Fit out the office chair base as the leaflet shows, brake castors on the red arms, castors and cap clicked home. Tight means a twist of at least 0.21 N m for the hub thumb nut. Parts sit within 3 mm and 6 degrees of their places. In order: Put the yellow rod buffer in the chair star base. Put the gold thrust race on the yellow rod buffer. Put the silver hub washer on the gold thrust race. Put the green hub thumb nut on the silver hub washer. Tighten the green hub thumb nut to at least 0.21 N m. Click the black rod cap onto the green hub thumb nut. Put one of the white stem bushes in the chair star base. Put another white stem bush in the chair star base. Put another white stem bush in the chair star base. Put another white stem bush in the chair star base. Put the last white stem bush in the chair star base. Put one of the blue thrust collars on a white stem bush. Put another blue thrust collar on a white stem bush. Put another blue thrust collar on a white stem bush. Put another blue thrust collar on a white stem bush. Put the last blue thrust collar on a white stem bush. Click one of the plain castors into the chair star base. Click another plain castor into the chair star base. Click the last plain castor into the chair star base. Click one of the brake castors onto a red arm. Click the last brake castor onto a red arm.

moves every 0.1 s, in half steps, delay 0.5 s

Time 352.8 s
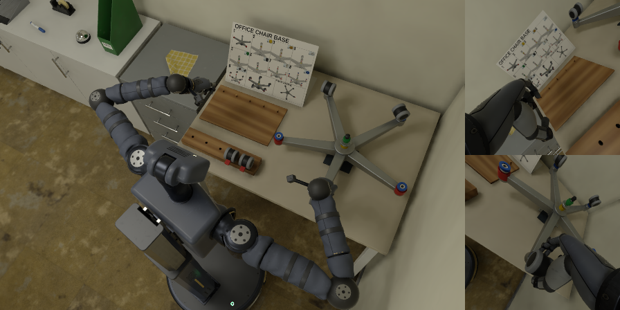C562 R541840377493597477545524586059t514509624i524583626m505585626r490543557l478542551e545795288 L436827490500600500432500427028t516483607i516423607m506457574r490460566l479461560e339790468

Rr500500502
Rt500501500r500499501
R500492500r500499501
R500480498r500499501
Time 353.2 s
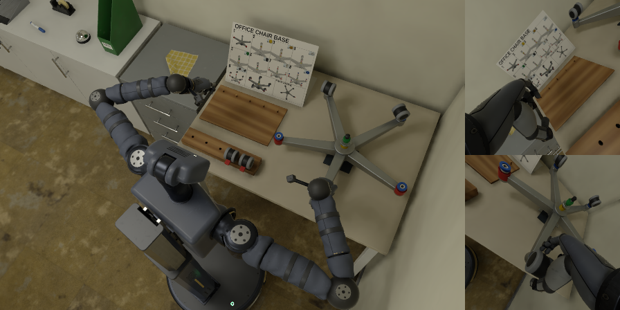C562 R541840377493597477545524586063t515508624i524585625m506586625r490541562l479539557e545795288 L436827490500600500432500427028t516483607i516423607m506457574r490460566l479461560e339790468

R500462500
R500442500
R493438518e513480528
R482448546500502500500e527472560
R465468577e539474593
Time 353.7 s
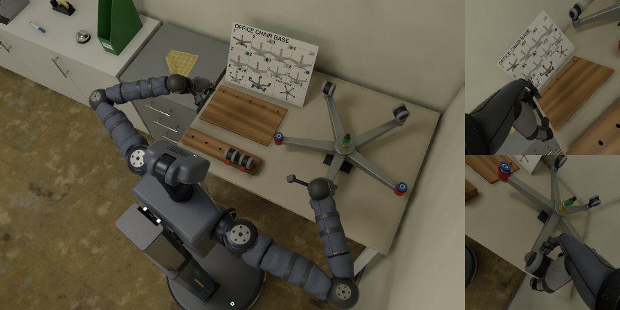C562 R541839377492597477545524586061t515509624i524585625m506585625r490541566l479539559e545795288 L436827490500600500432500427028t516483607i516423607m506457574r490460566l479461560e339790468

R449490599
R436508605502500502500
R429518602
R422522595
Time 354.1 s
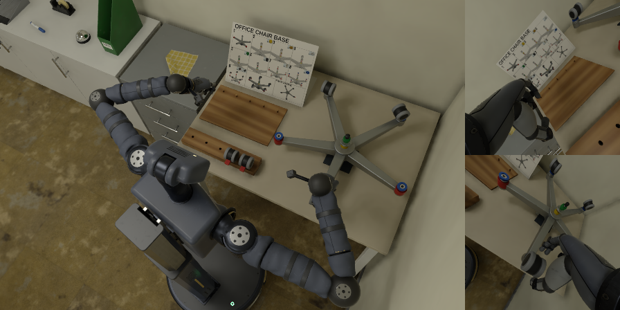C562 R540828380493597478546523586061t515509624i524585625m506585625r490540566l479539559e548791294 L436827490500600500432500427028t516483607i516423607m506457574r490460566l479461560e339790468

R417524590502502500500e499488628
R412526585
R407528580502502502500
R401530573
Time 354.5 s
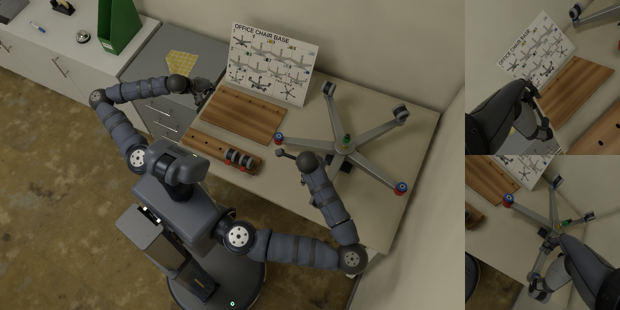C562 R529827400492597478546523586061t515509624i524585625m506585625r490540566l479539559e555788320 L436827490500600500432500427028t516483607i516423607m506457574r490460566l479461560e339790468

R398532565504500501500
R395534560
R391536552502502502500
R388536544
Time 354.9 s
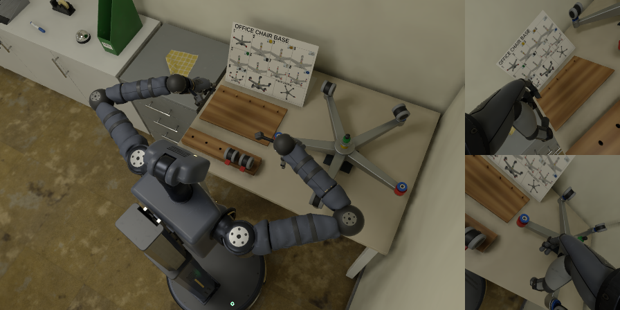C562 R511832419492597479547523585061t515509624i524585625m506585625r490540566l479539559e553786348 L436827490500600500432500427028t516483607i516423607m506457574r490460566l479461560e339790468

R387538539
R393540529502500500500
R406540519
R431534510502502502500
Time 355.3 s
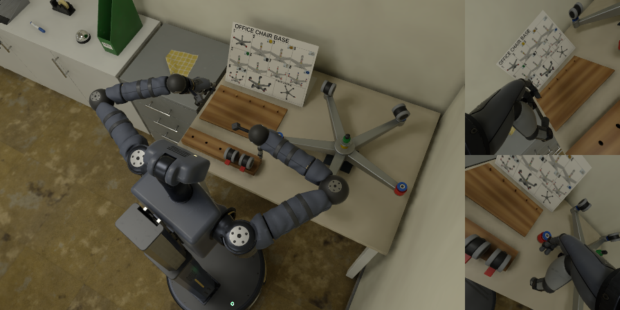C562 R486840435490598480547522585061t515509624i524585625m506585625r490540566l479539559e543789373 L436827490500600500432500427028t516483607i516423607m506457574r490460566l479461560e339790468

R456526504
R480516500502500502500
R494506499
hold
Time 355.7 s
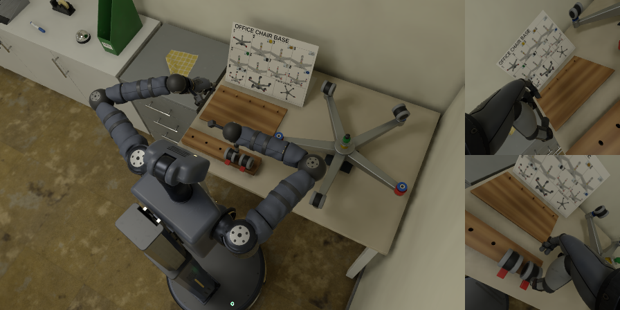C562 R466847441491598480548522585061t515509624i524585625m506585625r490540566l479539559e528793391 L436827490500600500432500427028t516483607i516423607m506457574r490460566l479461560e339790468

R500500500
hold
R500508500
R502520498
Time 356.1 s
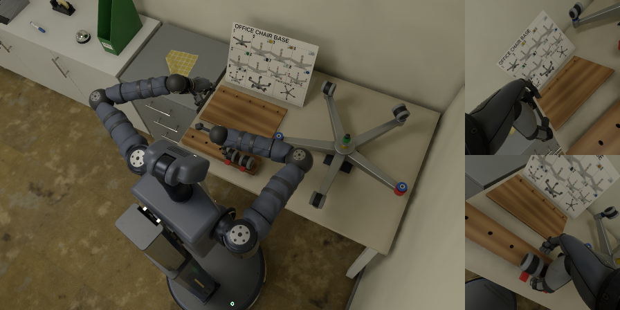C562 R458852442490598482548521585061t515509624i524585625m506585625r490540566l479539559e524795394 L436827490500600500432500427028t516483607i516423607m506457574r490460566l479461560e339790468

R502536498
R502550500
R500552500
R500542500
R500524500
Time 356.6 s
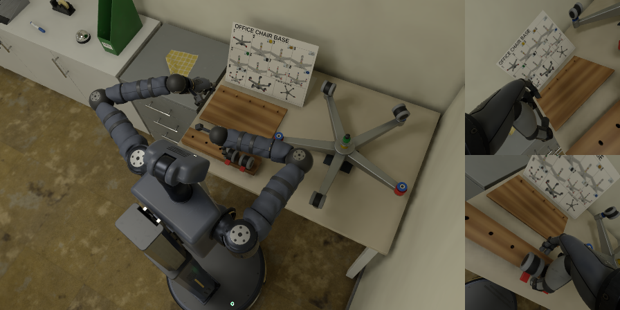C562 R458853442490598482548521585061t515509624i524585625m506585625r490540566l479539559e524796394 L436827490500600500432500427028t516483607i516423607m506457574r490460566l479461560e339790468

R500510500
hold
hold
Rt500505500i500496500m500496500
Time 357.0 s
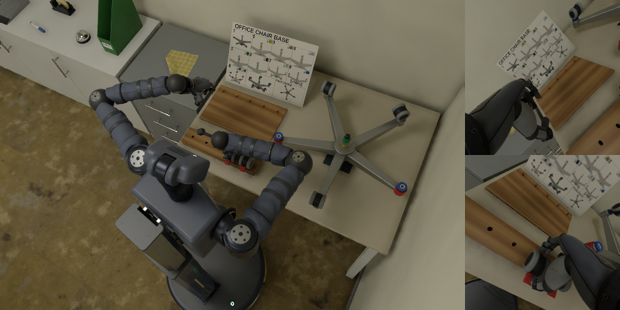C562 R458863442490598482548521585061t515509624i524585625m506585625r490540566l479539559e524801394 L436827490500600500432500427028t516483607i516423607m506457574r490460566l479461560e339790468

Rt500513500i500488500m500488500
Ri500488500m500488500
Rt500511500m500495500
Rt501517498i499493499m500493498r500500499l500500499
Rt503535491i498485497m500484495r500500497l500500498
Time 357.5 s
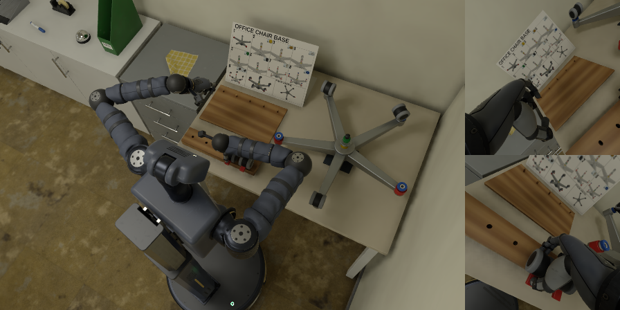C562 R458866442490598482548521585061t515509624i524585625m506585625r490540566l479539559e523802394 L436827490500600500432500427028t516483607i516423607m506457574r490460566l479461560e339790468

R500498498t505548481i497476494m499476491l501500497
R500488498r500500497
R500476500t505548481i497473493m499473490r500500497l501501497
R500460500r500500497
